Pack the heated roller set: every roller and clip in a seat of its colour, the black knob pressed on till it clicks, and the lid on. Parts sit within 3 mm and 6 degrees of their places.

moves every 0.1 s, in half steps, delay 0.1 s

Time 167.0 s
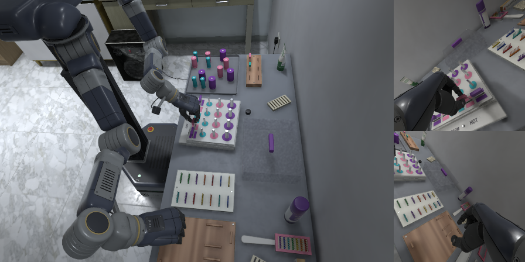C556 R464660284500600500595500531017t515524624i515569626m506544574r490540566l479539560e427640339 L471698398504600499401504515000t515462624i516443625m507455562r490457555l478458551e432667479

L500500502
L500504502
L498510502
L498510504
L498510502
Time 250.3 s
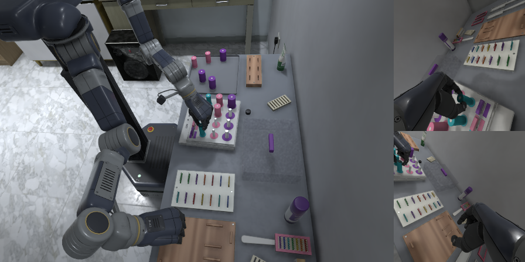C556 R464660284500600500595500531017t515524624i515569626m506544574r490540566l479539560e427640339 L480695387500600500430500571008t515470624i516439625m506455562r489457556l478458551e428666473

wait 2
L498498502
hold
Lt502487496i502513496
Lt501495499i501504499
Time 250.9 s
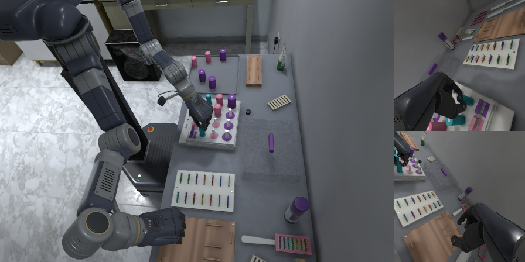C556 R464660284500600500595500531017t515524624i515569626m506544574r490540566l479539560e427640339 L480696387500600500430500571008t515469624i516438625m506455562r489457556l478458551e428666474

Lt500501500i500499500
Lt500502500i500498500
Lt500503500i500497500
Lt500504500i500496500
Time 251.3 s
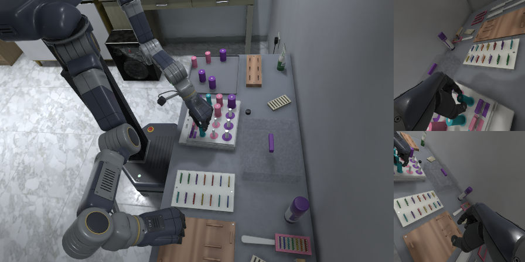C556 R464660284500600500595500531017t515524624i515569626m506544574r490540566l479539560e427640339 L480696387500600500430500571011t515471624i516436626m506455562r489457556l478458551e428666474

L498494502t500506500i499493500m500501505r500500503l501502503
L498476502m500501506r500501504l500501503
L498454508m500499507r500502507l501502505
L497440532m500500506r500501504l500501503
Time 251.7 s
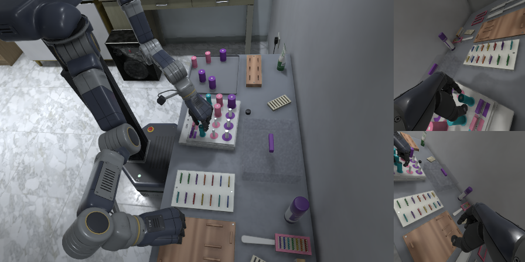C556 R464660284500600500595500531017t515524624i515569626m506544574r490540566l479539560e427640339 L480694387500600500430500571019t515477624i515430626m506456566r490458558l478460553e428666473

L494440560m500500502r500499504l500500502
L492468586500502500500m500500502r500500502l500500502
L489498604m500500502r500500502
L489512610500502500500l501500502
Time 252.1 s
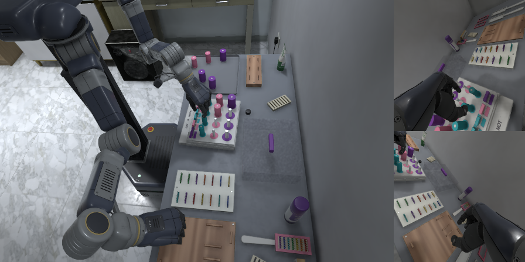C556 R464660284500600500595500531017t515524624i515569626m506544574r490540566l479539560e427640339 L479683399500600500430500571021t515478624i515428626m506456571r490458563l478460557e427668479

L489514610m500500502r500500502
L489516610502504500500m500500502l501500501
L491516608r500501501
L491516608l500501501
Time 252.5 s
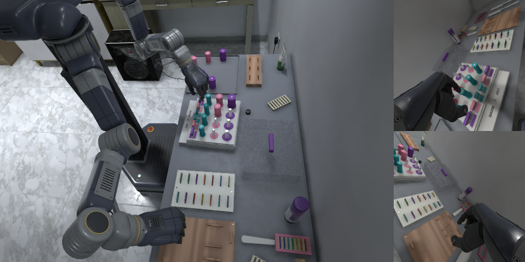C556 R464660284500600500595500531017t515524624i515569626m506544574r490540566l479539560e427640339 L477686423500600499431501573021t515478624i515428626m507456573r490459565l478460559e416673495

L489514610500502500500
L489514610
L489514608502502500500
L489516608502504500500l501500500
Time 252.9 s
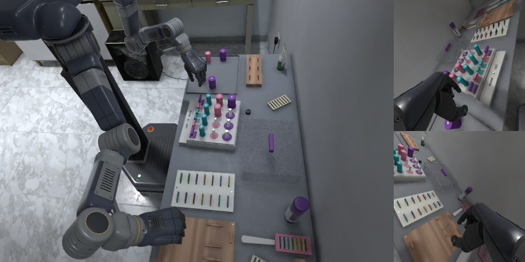C556 R464660284500600500595500531017t515524624i515569626m506544574r490540566l479539560e427640339 L475690447500600499432501574021t515478624i515428626m507456574r490460566l478461560e402672507

L489516608e447486525
L491514608e454486517
L491514608500502500500e460486505
L489516610500504500500
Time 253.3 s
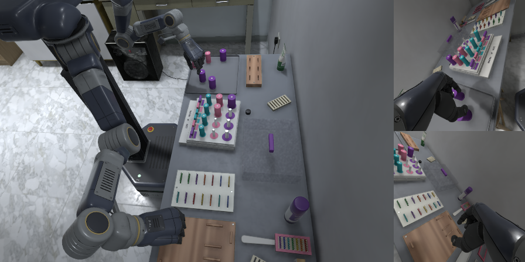C556 R464660284500600500595500531017t515524624i515569626m506544574r490540566l479539560e427640339 L473693470501600500434501575021t515478624i515428626m507456574r490460566l479461559e389669513

L489516608
L489516606502502502500
L489516602502502502500
L492518576500502500500
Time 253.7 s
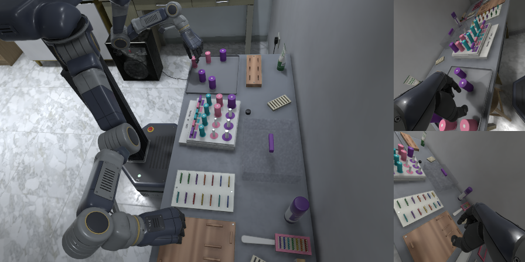C556 R464660284500600500595500531017t515524624i515569626m506544574r490540566l479539560e427640339 L471696494500600500435500576021t515478624i515428626m507456574r490460566l479461559e384668510

L497518544
L497512522
L498504508
hold
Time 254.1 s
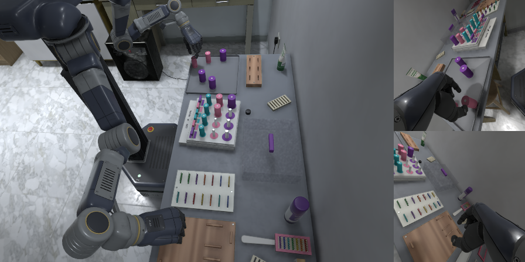C556 R464660284500600500595500531017t515524624i515569626m506544574r490540566l479539560e427640339 L470700505500600499436501577021t515478624i515428626m507456574r490460566l479461559e386669508

hold
hold
L498500502
hold
L498502502
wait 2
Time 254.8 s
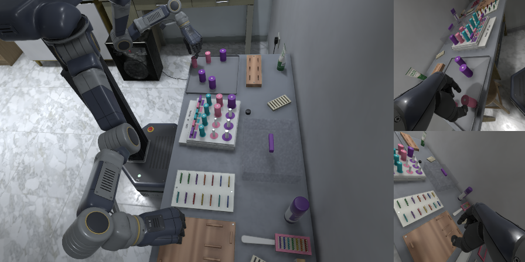C556 R464660284500600500595500531017t515524624i515569626m506544574r490540566l479539560e427640339 L470700506500600500436500577021t515478624i515428626m507456574r490460566l479461559e386668508

hold
L498508502
L496518502
L498524502
L498526502
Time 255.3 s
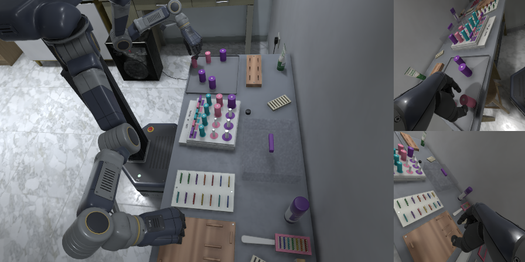C556 R464660284500600500595500531017t515524624i515569626m506544574r490540566l479539560e427640339 L470702506500600500436500577021t515478624i515428626m507456574r490460566l479461559e385668508

L498520502
L498510502
hold
hold
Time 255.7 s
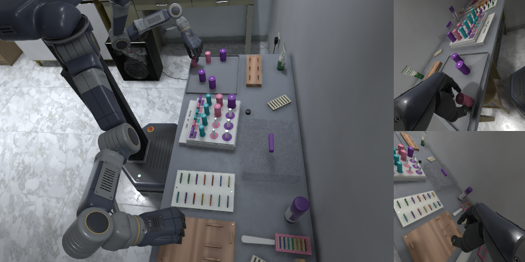C556 R464660284500600500595500531017t515524624i515569626m506544574r490540566l479539560e427640339 L470706506500600500436500577021t515478624i515428626m507456574r490460566l479461559e383668508

hold
Lt500495500i500506500
hold
Li500506500
Lt500496500i500506500
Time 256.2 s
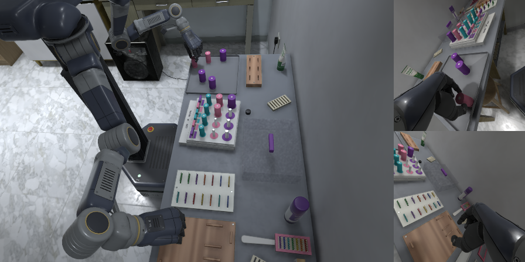C556 R464660284500600500595500531017t515524624i515569626m506544574r490540566l479539560e427640339 L470706506500600500436500577015t515474624i515433626m507456574r490460566l479461559e383668508

Lt500498500i500505499
L500496502t501491498i502510497m500500498r500500498l500499498
L500478500t502484496i503516495m500500497r500500497l501500497
L500456494t502482495i503516495
L507440470t501481495i502517495m500500497r500500497l501500497
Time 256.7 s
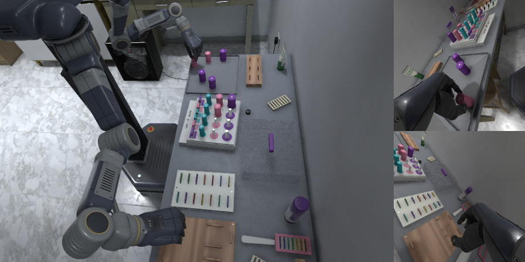C556 R464660284500600500595500531017t515524624i515569626m506544574r490540566l479539560e427640339 L470704505500600500436500577013t515474624i516436625m507456573r490460564l479461558e384668508

L513434442500498500500t502482495m500500497r500500497
L516450420m500500497l500500498
L520468406500498500500i503517494m500500497r500500497l500500498
L523476401
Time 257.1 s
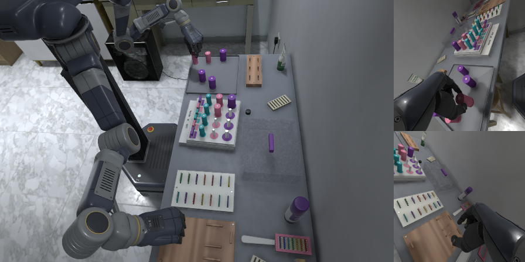C556 R464660284500600500595500531017t515524624i515569626m506544574r490540566l479539560e427640339 L473692494500600500435500576012t515473624i515436626m507456569r490460561l479461555e388669508

L523476401498498500500m500500497r500499497l500499498
L521476400
L521478400500498500500m500500497r500499498l500499498
L521478400500496498500
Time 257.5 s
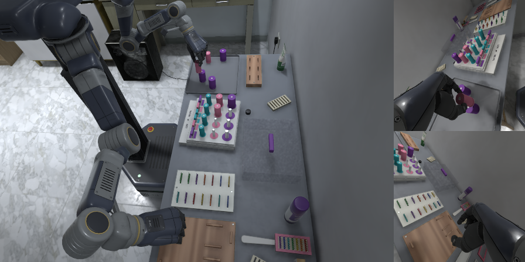C556 R464660284500600500595500531017t515524624i515569626m506544574r490540566l479539560e427640339 L478687471500600500434500575012t515473624i516436625m507456566r490459558l478460553e397672507

L521476400
L521476400498498500500m500499498r500499499l500499499
L521478400498498500500
L522478403
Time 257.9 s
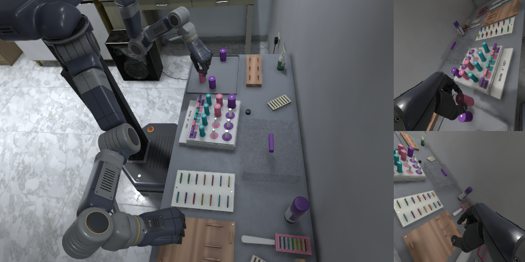C556 R464660284500600500595500531017t515524624i515569626m506544574r490540566l479539560e427640339 L483682448500600500433500574012t515473624i516436625m507456564r490459557l478459551e411673499

L522476403498498500500i502517495r499498499
L521476400500496500500e546482429
L521476400
L521476400498498498500
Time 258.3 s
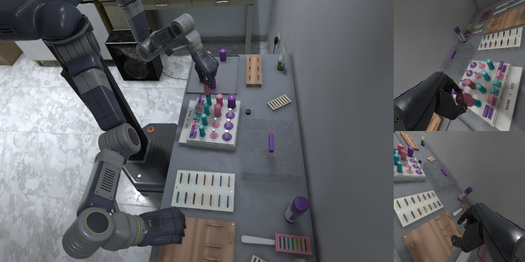C556 R464660284500600500595500531017t515524624i515569626m506544574r490540566l479539560e427640339 L488677426499600501431499572013t515473624i515435626m507455562r490457556l478459551e423670485

L520482404498498498500
L518508412
L516534426498498498500
L509544458
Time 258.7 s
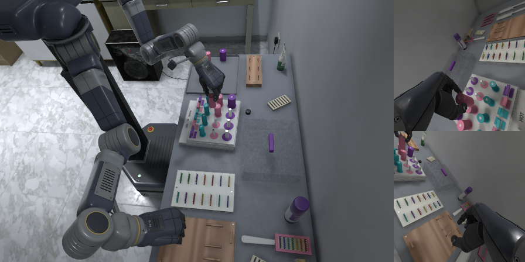C556 R464660284500600500595500531017t515524624i515569626m506544574r490540566l479539560e427640339 L493675404500600501430499572012t515473624i515435626m507455562r489457556l478458551e431664471

L500542488
L498526502
L498510504
hold
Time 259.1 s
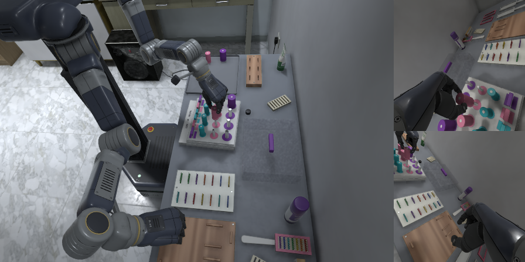C556 R464660284500600500595500531017t515524624i515569626m506544574r490540566l479539560e427640339 L495683398500600500430500571012t515473624i515435626m507455562r489457556l478458551e430664471

hold
hold
hold
L498498504
hold
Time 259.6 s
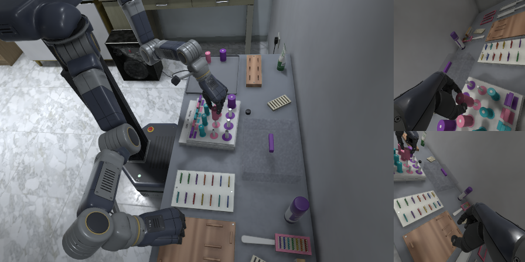C556 R464660284500600500595500531017t515524624i515569626m506544574r490540566l479539560e427640339 L495684398500600500430500571012t515473624i515435626m507455562r489457556l478458551e430664471

hold
hold
L498502502
L498506500
L498508500
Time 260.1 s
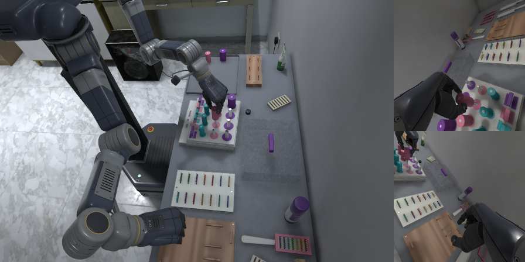C556 R464660284500600500595500531017t515524624i515569626m506544574r490540566l479539560e427640339 L495684398500600500430500571012t515473624i515435626m507455562r489457556l478458551e430665472

L498512502
L498526504
L498538504
L498542502
